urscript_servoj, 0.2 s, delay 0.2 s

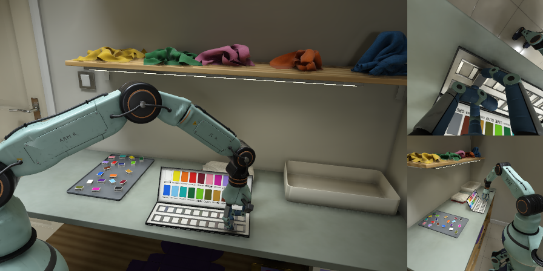R joints 55 57 67 8 53 -151, 343 -525 848, 0 1 -100, -2 100 1, 34, tips 0 28 102, 20 10 147, -21 12 146. Torso joints 289. Base. Camera -494 -592 1476, 91 20 -36, 22 -98 2
servoj([0.9637, 0.9980, 1.1705, 0.1321, 0.9174, -2.6366])
rq_move(194)
set_thumb([0.000, 0.028, 0.102])
set_index([0.020, 0.010, 0.147])
set_middle([-0.021, 0.012, 0.146])
set_torso([0.289])
set_base([0.000, 0.000, 0.0000])

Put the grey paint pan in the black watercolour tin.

servoj([0.9637, 1.0056, 1.1685, 0.1329, 0.9111, -2.6381])
rq_move(196)
set_index([0.019, 0.013, 0.147])
set_middle([-0.019, 0.012, 0.147])
